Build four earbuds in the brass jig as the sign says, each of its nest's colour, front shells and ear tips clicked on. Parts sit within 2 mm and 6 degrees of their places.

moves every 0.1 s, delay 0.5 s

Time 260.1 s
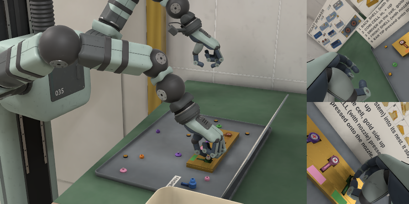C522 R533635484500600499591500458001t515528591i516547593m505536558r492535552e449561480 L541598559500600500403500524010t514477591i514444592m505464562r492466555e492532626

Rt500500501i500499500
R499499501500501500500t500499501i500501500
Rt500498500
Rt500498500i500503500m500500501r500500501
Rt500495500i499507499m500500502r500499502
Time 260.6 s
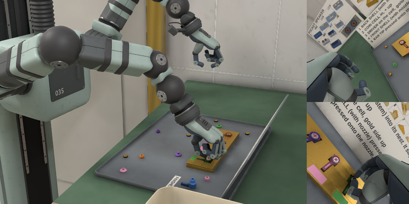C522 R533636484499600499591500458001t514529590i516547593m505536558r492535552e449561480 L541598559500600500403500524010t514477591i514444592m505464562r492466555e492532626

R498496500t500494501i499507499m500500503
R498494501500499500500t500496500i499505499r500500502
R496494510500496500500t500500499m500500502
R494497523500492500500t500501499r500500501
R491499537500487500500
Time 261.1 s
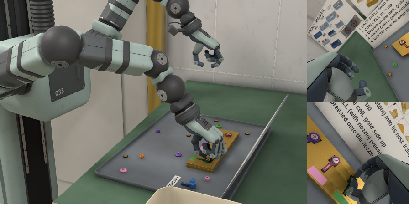C522 R533636484499600499590500457004t514527591i515549593m505536559r492535553e449561480 L541598559500600500403500524010t514477591i514444592m505464562r492466555e492532626

R489500547500483500500
R488502551500481500500e502499504
R488504553500481500500
R489506548501483500500
R490507544501484500500
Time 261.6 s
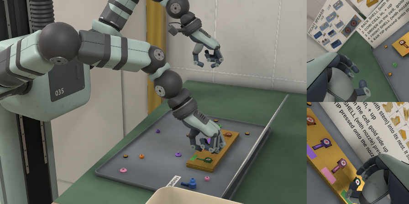C522 R532634491499600499594500465010t514523590i514555592m505536562r492534555e449559481 L541598559500600500403500524010t514477591i514444592m505464562r492466555e492532626

R492506534500487500500
R494504524500491500500
R496502512
hold
hold
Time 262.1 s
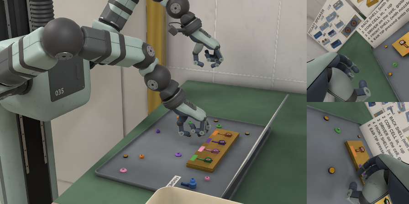C522 R526636518500600499600500498010t514523590i514555592m505536562r492534555e450558484 L541598559500600500403500524010t514477591i514444592m505464562r492466555e492532626

hold
R499501499t500501500
R500503499t500502500i500497499m500500499r500500499
R500504499t500501500i500498500m500500501r500500501
R499504499i500499500m500500501r500500501
Rt500501499i500498499m500500499r500500499
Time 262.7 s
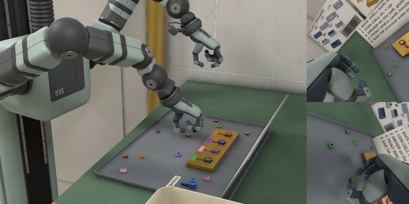C522 R525638527500600499600500509010t514523590i514555592m505536562r492534555e452558487 L541598559500600500403500524010t514477591i514444592m505464562r492466555e492532626

R499501500t501500500i500499500m500501500r500500499
Rt500501500i500498499m500500499
Rt500500501i500499501m500500501r500500501
Rt500504500i501496500
Rt500504500i500495500
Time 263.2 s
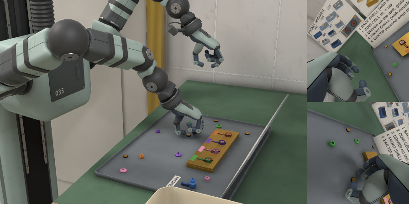C522 R525640526500600499600500509008t514524590i515554592m505536562r492534556e452559487 L541598559500600500403500524010t514477591i514444592m505464562r492466555e492532626

Rt500504500i500495500
Rt500503500i500495500
Rt500499499i500499499
Rt500500498i500499498m500500498r500500498
Rt501503498i501497498
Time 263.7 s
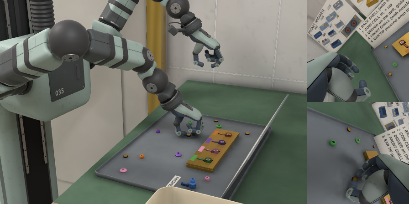C522 R525640527500600499600500509004t515527590i515551592m505536562r492534555e453559487 L541598559500600500403500524010t514477591i514444592m505464562r492466555e492532626

R498498500m500500497r500500497
R498496500
R499493500m500500498
R499492500t500502499i500497499
R499494499
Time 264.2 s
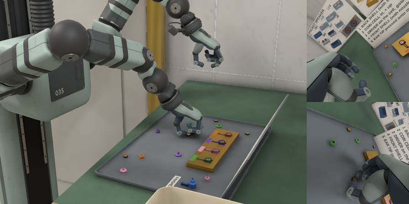C522 R525640527500600499600500509003t514527590i515548591m505536561r492534555e453559487 L541598559500600500403500524010t514477591i514444592m505464562r492466555e492532626

hold
hold
R499499500
R500499499
R503497492
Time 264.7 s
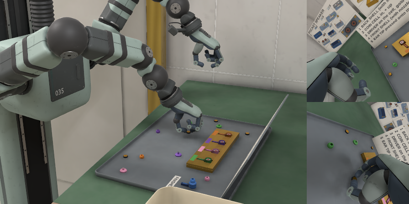C522 R525637527500600499600500509002t515527590i516548592m505536559r492534552e452558487 L541598559500600500403500524010t514477591i514444592m505464562r492466555e492532626

R506495484500501500500
R511493474500502500500
R515492467500502500500
R517493463500503499500e498509488
R516495463500503499500
R515497465500503500500
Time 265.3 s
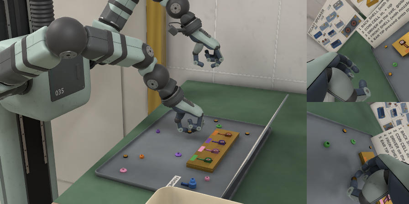C522 R526637524500600499600501508002t515527590i515548592m505536558r492534552e451558486 L541598559500600500403500524010t514477591i514444592m505464562r492466555e492532626

R514498469500503500500
R510500477
R506500484500501499500
R503499491
hold
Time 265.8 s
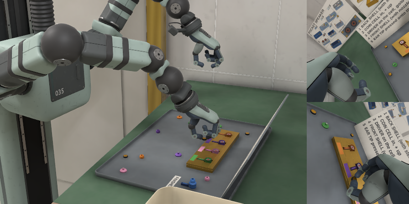C522 R535634506500600500600500503002t515527590i515548592m505536558r492534552e450560481 L541598559500600500403500524010t514477591i514444592m505464562r492466555e492532626

hold
hold
hold
R499502500
R499504500
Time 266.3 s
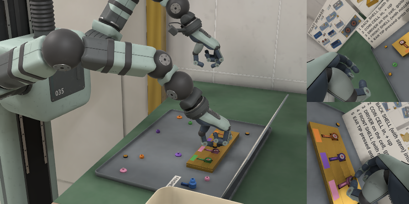C522 R539634496500600500600500501002t515527590i515548592m505536558r492534552e450563480 L541598559500600500403500524010t514477591i514444592m505464562r492466555e492532626

R499504500
R500502500
R500501499
R500501499
hold
hold
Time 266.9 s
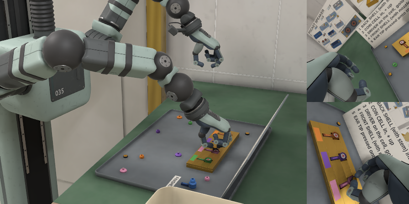C522 R539635496500600500600500501002t515527590i515548592m505536558r492534552e451563480 L541598559500600500403500524010t514477591i514444592m505464562r492466555e492532626

R498500500
hold
hold
R499500500500501500500t500502500i500498499
Rt500501500i500499500
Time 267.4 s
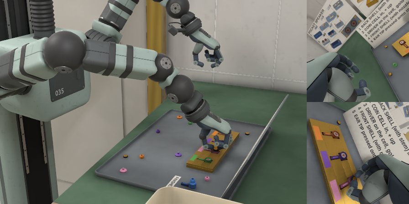C522 R540636496500600500600500501002t515527590i515547592m505536558r492534552e451564480 L541598559500600500403500524010t514477591i514444592m505464562r492466555e492532626

R499500500500501500500t500499500i500501500
hold
Rt500498500i500502500
hold
R499496500t500496500i499504500
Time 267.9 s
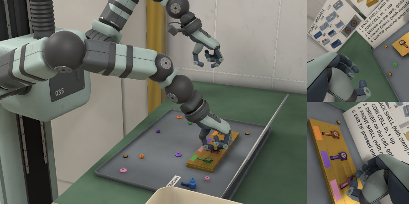C522 R540636496500600500600500500002t515527590i515547592m505536558r492534552e451564480 L541598559500600500403500524010t514477591i514444592m505464562r492466555e492532626

R497493500500499500500t500496500i499507500m500500501r500500501
R489492500500496500500t500498500m500500503r500500502
R478494500500492500500
R466497500500488500500i500501500r500500502
R457500500500484500500m500500501
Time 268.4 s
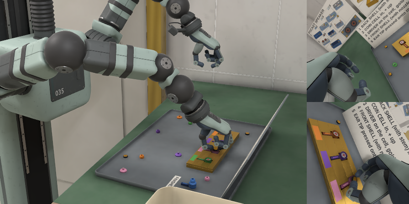C522 R540636496500600500600500499005t514525590i515549592m505536558r492534552e451564480 L541598559500600500403500524010t514477591i514444592m505464562r492466555e492532626

R452502500501482500500m500500501r500500501
R452502500501481500500e465500471
R452501501500481500500e466501475
R453502501500482501500e467501479
R453503501500482501500
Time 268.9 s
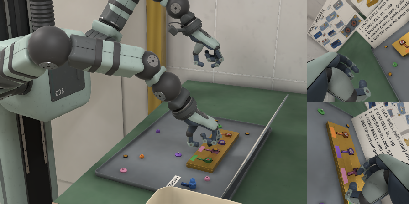C522 R529634497500600499599500514011t514523590i514556592m505536561r492534555e444560475 L541598559500600500403500524010t514477591i514444592m505464562r492466555e492532626

R453504500500482500500
R456504501500483500500
R460505501500485501500
R469504500500488501500
R478503500500491501500
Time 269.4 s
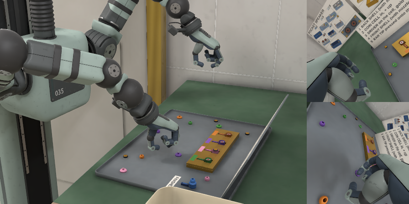C522 R503635497500600500588500547011t514523590i514556592m505536562r492534555e425559460 L541598559500600500403500524010t514477591i514444592m505464562r492466555e492532626

R489501501
R497500501500499500500
hold
hold
hold
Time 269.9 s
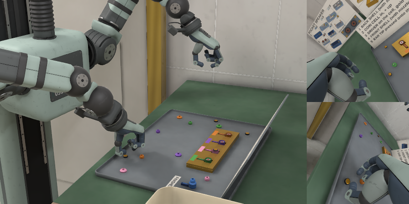C522 R483637498500600500572500570011t514523590i514556592m505536562r492534555e409560454 L541598559500600500403500524010t514477591i514444592m505464562r492466555e492532626

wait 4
R500502501t500503500i500497500
R500505501t500502500i500498499m500500499r500500499
R500505500t500501500i500499500m500500501r500500501
R500503500i500499500
R499502500t500501500i500498500m500500499r500500499
R499501501i500499500m500501500r500500499
Ri500498499m500500499
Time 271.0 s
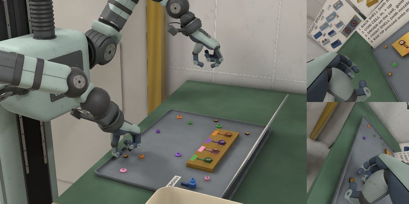C522 R481638498500600500570500571010t514523590i514555592m505536562r492534555e408560453 L541598559500600500403500524010t514477591i514444592m505464562r492466555e492532626

Ri500501500m500500501r500500501
Ri500499500
Rt500504500i500496500
hold
Ri501495500
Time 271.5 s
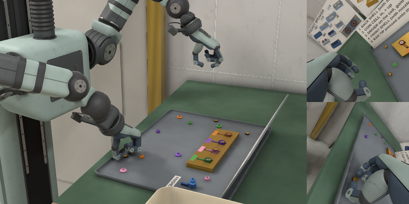C522 R481640498500600500570500571007t514525590i515553591m506537562r492534555e408561453 L541598559500600500403500524010t514477591i514444592m505464562r492466555e492532626

Rt500503500i501495500
Rt500500499i500499499m500500499r500500499
Rm500500498r500500498
R499499500
R499496500t500503499i500497499m500500498r500500498
R499493500m500500498r500500498
R500492501
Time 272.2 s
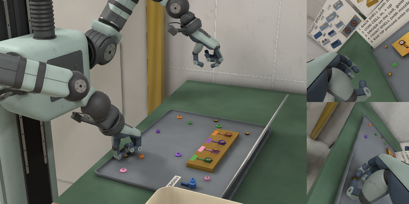C522 R481640498500600500570500571002t515528591i515549592m506536562r492534556e408561453 L541598559500600500403500524010t514477591i514444592m505464562r492466555e492532626

R500494501
Rm500500499
hold
R499500500
R501500500500501500500
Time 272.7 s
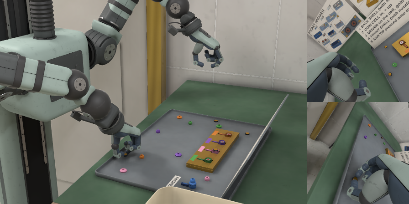C522 R481639498500600500570500571002t514528590i515549591m506536560r492534553e408561453 L541598559500600500403500524010t514477591i514444592m505464562r492466555e492532626

R509498498500504500500
R521496496500507500500e514501503
R534494493500511500500e523501506
R544493490500515500500
R548493489500517500500
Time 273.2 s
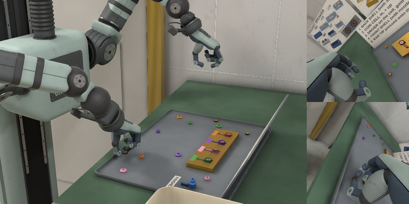C522 R481637498500600500570500571002t514528591i515548592m506536558r492534552e407560454 L541598559500600500403500524010t514477591i514444592m505464562r492466555e492532626

R548494489500517499500
R548496489500517499500
R548497489499517500500
R546498490499516500500
R541499491500514499500
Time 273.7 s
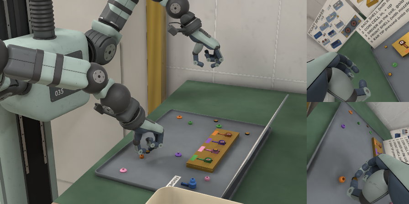C522 R498635494499600500583501556002t514528591i515548592m506536558r492534552e417560456 L541598559500600500403500524010t514477591i514444592m505464562r492466555e492532626

R531500493500511499500
R521500495499508499500
R510500497
R502499499500501499500
hold
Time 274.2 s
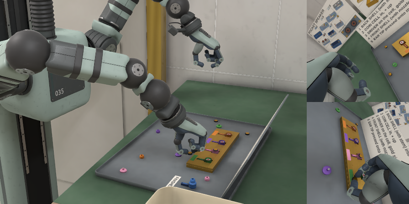C522 R524634487499600500596501528002t514528591i515548592m506536558r492534552e435560466 L541598559500600500403500524010t514477591i514444592m505464562r492466555e492532626

hold
hold
hold
R499502500
R499504500
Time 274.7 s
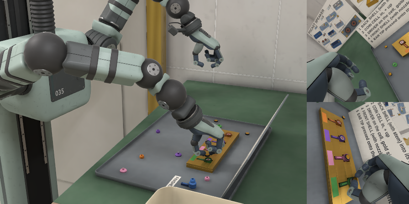C522 R533634485500600500598500518002t514528591i515548592m506536558r492534552e443563471 L541598559500600500403500524010t514477591i514444592m505464562r492466555e492532626

R499504499
R500502499
R500501499
R500501500
R500501500t501503499i500498499
R499501500
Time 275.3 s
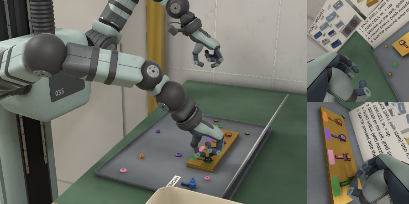C522 R533635485500600500598500518002t514528591i515548592m506536558r492534552e443563471 L541598559500600500403500524010t514477591i514444592m505464562r492466555e492532626

hold
hold
hold
R499500500500501500500t501502499
R499500500500502500500t500501500i500499500 L500500499
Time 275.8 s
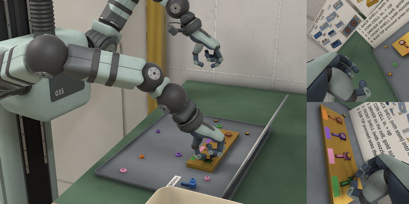C522 R533636485500600500598500518002t514528591i515548592m506536558r492534552e443564471 L541598559500600500403500524010t514477591i514444592m505464562r492466555e492532626

Rt500499500i500501500 L505505494500502499500e512505495
Re502504499 L510512487500504499500e521511491
Ri500501500 L517522479500507500500e525514484
R499499500t500498500i500502500 L523528473500509500500e526515478
R499495500t500496500i499504500 L525531471500510499500
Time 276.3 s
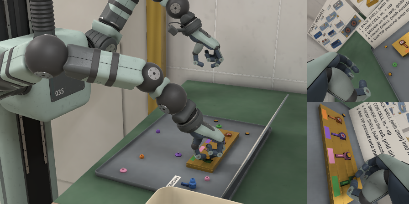C522 R533636485500600500599500517002t515528591i515548591m506536558r492534552e443564471 L541598559500600500403500524010t514477591i514444592m505464562r492466555e492532626

R497491499t500495500i499506500m500500501r500500501 L525532471499510499500
R490486495500503500500t500497500m500500502r500500502 L524534471499510499500e521517471
R480482490500506500500t500499500m500500503 L524535471500510499500
R469480483500509500500r500500502 L523533472500510499500
R460480478500511500500m500500502 L520531475499509499500
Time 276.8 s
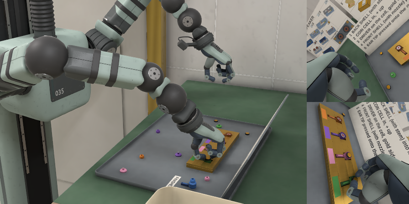C522 R533636485500600500599500516004t514526590i515550591m506536558r492534552e443565471 L550608549500600500406500535010t514477591i514444592m505464562r492466555e502538619

R457479476500513500500r500500501 L516524481499507499500
R456478476500513500500r500500501e459489485 L511517487499504500500
R456477476500513501500e459492487 L505508493499502500500
R457477476501513501500
R457477477500513500500
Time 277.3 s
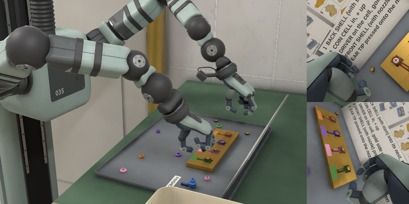C522 R523628479500600500600500506010t514523590i514556592m506536561r492534554e435558467 L564627533501600500415500552010t514477591i514444592m505464562r492466555e513548604

R457478477500513500500 L499499501
R457478476500513501500
R457479476500513501500
R458479477500513500500
R458480477500512500500
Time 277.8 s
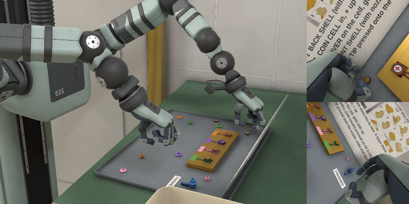C522 R499616466500600500598500482010t514523590i514556592m506536562r492534555e412552459 L568634528501600499418501557010t514477591i514444592m505464562r492466555e517554598

R460481478500512501500e471508499
R464483481500511501500
R472487485500509500500
R480491490499506500500
R490495495
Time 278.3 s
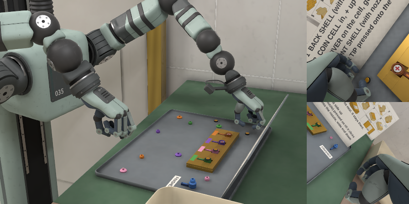C522 R476605453501600500591500458010t514523590i514556592m506536562r492534555e389551458 L568634528501600499418501557010t514477591i514444592m505464562r492466555e517554598

R497497499
hold
hold
hold
hold
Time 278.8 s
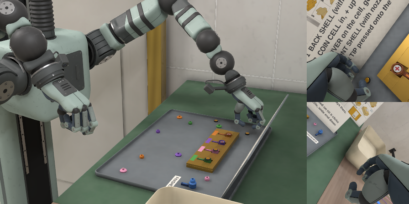C522 R461598445501600500583499444010t514523590i514556592m506536562r492534555e375555458 L568634528501600499418501557010t514477591i514444592m505464562r492466555e517554598

hold
R500499502
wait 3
L500504501t500499500i500501500
L500508501t500498499i500502499m500500499r500500499
L500509501t500499500i500502500m500499500r500500501
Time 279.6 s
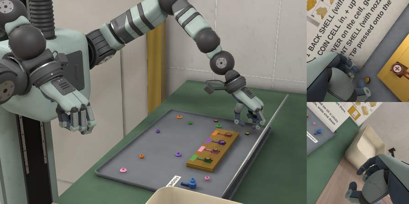C522 R460598445500600500583500444010t514523590i514556592m506536562r492534555e375555459 L568634528501600499418501557010t514477591i514444592m505464562r492466555e517554598

L499508501i500501500r499500500
L499506501t500499500i500502500m500500499r500500499
L499504501i500501500m500501500r500499500
L500502501i500502499m500500499r500500499
L500501501i500501500m500500501r500500501
